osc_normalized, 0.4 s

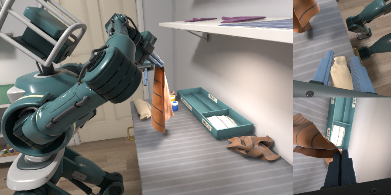R 435 -15 337, 67 26 -70, 58 40 71, 2. L 376 185 200, -19 -55 -81, -88 46 -11, 31. Base. Camera 303 -709 498, 10 92 -39, 99 -13 -7

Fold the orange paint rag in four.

[0.000, 0.000, 0.000, 0.000, 0.000, 0.000, 1.00, 0.014, -0.002, -0.055, -0.129, 0.058, 0.169, 0.44, 0.000, 0.000, 0.000]
